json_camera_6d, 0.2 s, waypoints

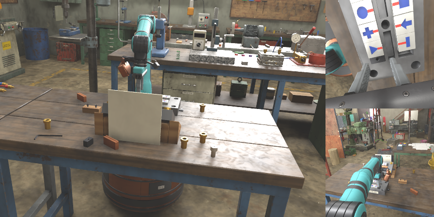R -116 -98 1453, -6 93 36, -15 35 -92, 43. Base. Camera 524, 5 -93 -36
{"arm": {"position": [-0.116, -0.098, 1.453], "rotation": [0.986, 0.108, -0.124, -0.154, 0.351, -0.924], "gripper": 0.043}, "base": [0.000, 0.000, 0.000]}

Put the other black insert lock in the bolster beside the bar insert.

{"arm": {"position": [-0.129, -0.121, 1.396], "rotation": [0.983, 0.115, -0.144, -0.176, 0.349, -0.921], "gripper": 0.052}, "base": [0.000, 0.000, 0.000]}
